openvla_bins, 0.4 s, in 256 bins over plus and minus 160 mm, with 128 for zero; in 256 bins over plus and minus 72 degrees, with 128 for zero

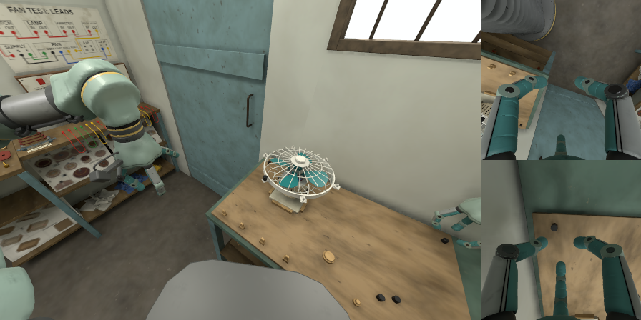R 680 229 513, 0 77 64, -91 27 -33, 48, tips 0 -32 147, 28 16 147, -28 16 147. L -229 63 428, 0 77 64, -97 16 -20, 102, tips 0 34 146, 29 -17 146, -95 -55 130. Base. Camera 593, 0 -77 -64

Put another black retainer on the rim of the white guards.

142 141 135 129 130 130 86 128 128 128 128 128 128 128 128 128 128 128 128 128 128 128 183 128 128 128 128 128 128 128 128 128 128 128 128
